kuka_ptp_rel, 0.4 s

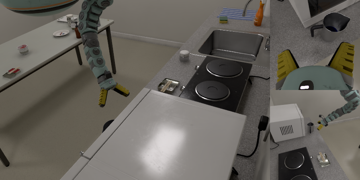R joints 96 -14 23 24 -68 5 -87, 191 -180 134, 24 -70 -67, -93 -37 6, 87. Torso joints 961. Camera 124 -983 762, 16 80 -58, 97 -24 -8

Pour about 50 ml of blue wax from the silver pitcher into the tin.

PTP_REL {A1 -5.96, A2 0.74, A3 -2.58, A4 -0.79, A5 -4.48, A6 -0.74, A7 3.19}
GRIP(47.0)
